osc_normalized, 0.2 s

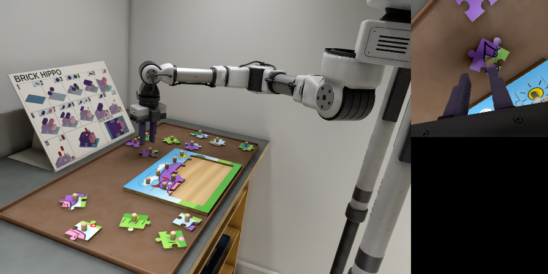R 799 -57 67, 0 -1 -100, -43 -91 0, 27. Base. Camera 273 839 482, 32 -88 -35, -92 -37 10

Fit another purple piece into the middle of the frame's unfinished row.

[0.256, -0.186, 0.000, -0.007, 0.013, -0.195, 0.51, 0.000, 0.000, 0.000]
